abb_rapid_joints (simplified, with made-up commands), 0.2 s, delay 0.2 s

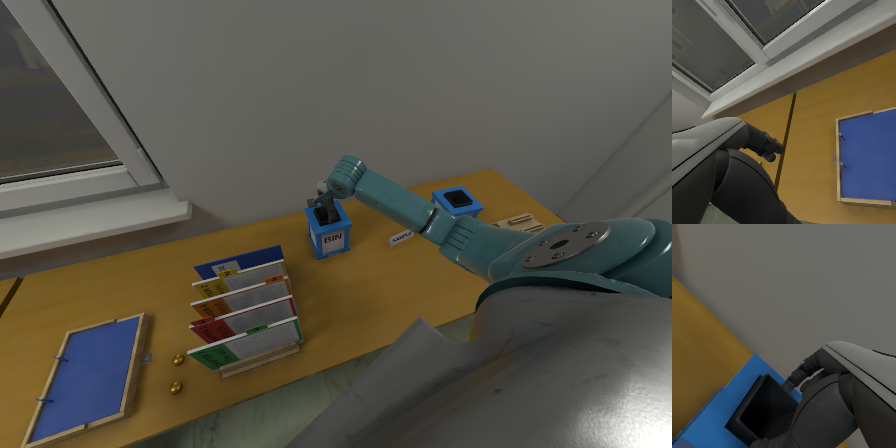R joints 30 40 -22 98 22 -76 41, 543 -359 148, 0 0 -100, 95 -31 0, 40, tips 16 9 124, 15 84 125, 6 45 63. L joints 20 42 5 129 31 -105 35, 438 374 273, 0 0 -100, -95 -31 0, 96, tips 15 12 123, 21 -106 124, 4 -106 125. Torso joints 339. Base. Head -39 47. Camera 119 -50 654, 53 -43 -73, -63 -78 0
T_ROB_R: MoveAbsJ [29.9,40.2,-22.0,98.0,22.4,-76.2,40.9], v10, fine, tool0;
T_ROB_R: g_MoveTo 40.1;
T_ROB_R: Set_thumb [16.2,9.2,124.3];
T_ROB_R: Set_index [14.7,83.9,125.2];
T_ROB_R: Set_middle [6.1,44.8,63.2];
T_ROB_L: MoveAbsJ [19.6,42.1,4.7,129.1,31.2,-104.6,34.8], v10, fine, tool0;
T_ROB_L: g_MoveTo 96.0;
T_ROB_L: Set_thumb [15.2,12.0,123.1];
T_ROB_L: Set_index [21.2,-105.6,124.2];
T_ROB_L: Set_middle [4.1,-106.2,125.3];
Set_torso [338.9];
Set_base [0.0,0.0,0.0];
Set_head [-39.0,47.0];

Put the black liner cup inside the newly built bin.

T_ROB_R: MoveAbsJ [29.7,40.1,-22.1,97.8,22.2,-75.9,40.9], v10, fine, tool0;
T_ROB_R: g_MoveTo 24.7;
T_ROB_R: Set_thumb [15.4,22.2,123.3];
T_ROB_R: Set_index [16.3,71.6,124.4];
T_ROB_R: Set_middle [6.1,44.8,63.1];
Set_head [-38.9,47.0];
